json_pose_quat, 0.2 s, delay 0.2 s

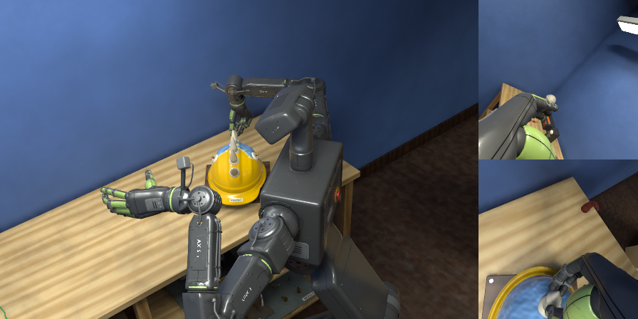R 438 -497 186, 15 45 -88, -22 -86 -47, 17, tips 15 29 125, 25 61 125, 6 63 125, -10 43 56, -22 42 51. L 378 300 587, 82 -55 -16, -56 -83 -3, 96, tips 15 12 123, 21 -106 124, 4 -106 125, -13 -107 122, -28 -104 102. Base. Camera -301 1129 1422, 33 -72 -61, -93 -35 -8
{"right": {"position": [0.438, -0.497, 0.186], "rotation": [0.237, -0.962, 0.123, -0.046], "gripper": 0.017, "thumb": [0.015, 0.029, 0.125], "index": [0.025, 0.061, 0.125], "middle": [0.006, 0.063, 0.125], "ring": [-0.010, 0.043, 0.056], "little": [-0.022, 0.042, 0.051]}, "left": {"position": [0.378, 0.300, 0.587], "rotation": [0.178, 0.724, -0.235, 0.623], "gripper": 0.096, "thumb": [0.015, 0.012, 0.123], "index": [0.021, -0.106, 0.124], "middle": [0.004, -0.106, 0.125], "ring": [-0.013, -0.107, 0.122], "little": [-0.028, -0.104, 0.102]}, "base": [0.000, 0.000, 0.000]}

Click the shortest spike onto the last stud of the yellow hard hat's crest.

{"right": {"position": [0.437, -0.495, 0.182], "gripper": 0.021, "thumb": [0.015, 0.026, 0.125], "index": [0.024, 0.064, 0.125], "middle": [0.006, 0.066, 0.125]}, "left": {"position": [0.378, 0.300, 0.588]}}
